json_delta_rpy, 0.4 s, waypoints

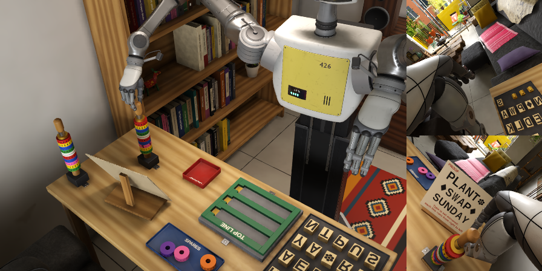R 366 -596 1106, 0 0 -100, 98 18 0, 13, tips 15 29 134, 16 71 136, 7 47 78, -11 44 70. L 500 248 1339, 0 0 -100, -100 0 0, 104, tips 9 10 133, 25 -112 135, 6 -113 135, -11 -113 131. Base. Camera 1267 374 1990, -62 -46 -63, -55 83 -7

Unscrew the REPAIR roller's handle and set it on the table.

{"right": {"position": {"x": 0.1, "y": 0.0, "z": 0.3}, "rotation": {"roll": 0.0, "pitch": -0.3, "yaw": -0.5}, "grip": 0.00, "thumb": {"thumb_x": 1.0, "thumb_y": 14.0, "thumb_z": -4.4}, "index": {"index_x": 3.2, "index_y": -20.8, "index_z": -6.1}, "middle": {"middle_x": 0.0, "middle_y": 0.1, "middle_z": -4.2}, "ring": {"ring_x": 0.0, "ring_y": 0.0, "ring_z": -4.3}}, "left": {"position": {"x": 0.4, "y": -1.3, "z": 0.1}}, "base": {"forward": -0.2, "left": 0.0, "turn_left": 0.0}}
